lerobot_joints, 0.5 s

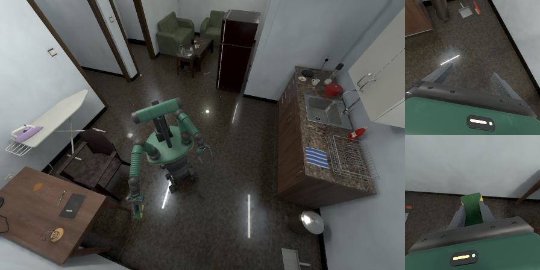R joints 39 11 13 94 -5 34 5, 569 -461 1041, 59 -32 -74, -47 -88 0, 37. L joints 5 -18 -2 119 -1 49 1, 437 252 1028, 49 6 -87, 13 -99 0, 110. Torso joints 476. Base. Camera 966 -98 2339, -50 28 -82, 49 87 0
{"right_j1.pos": 38.9, "right_j2.pos": 10.5, "right_j3.pos": 13.0, "right_j4.pos": 93.9, "right_j5.pos": -5.4, "right_j6.pos": 33.5, "right_j7.pos": 4.6, "right_grip.pos": 34, "left_j1.pos": 4.5, "left_j2.pos": -17.8, "left_j3.pos": -2.3, "left_j4.pos": 119.2, "left_j5.pos": -1.4, "left_j6.pos": 48.7, "left_j7.pos": 1.4, "left_grip.pos": 100, "t1.pos": 475.9, "forward.pos": 0.0, "left.pos": 0.0, "turn_left.pos": 0.0}

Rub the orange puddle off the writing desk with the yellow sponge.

{"right_j1.pos": 39.1, "right_j2.pos": 10.4, "right_j3.pos": 13.0, "right_j4.pos": 94.0, "right_j5.pos": -5.1, "right_j6.pos": 33.5, "right_j7.pos": 4.2, "right_grip.pos": 33, "left_j1.pos": 4.6, "left_j2.pos": -18.0, "left_j3.pos": -2.2, "left_j4.pos": 119.3, "left_j5.pos": -1.5, "left_j6.pos": 48.7, "left_j7.pos": 1.5, "left_grip.pos": 100, "t1.pos": 475.9, "forward.pos": 39.3, "left.pos": -119.8, "turn_left.pos": -12.6}
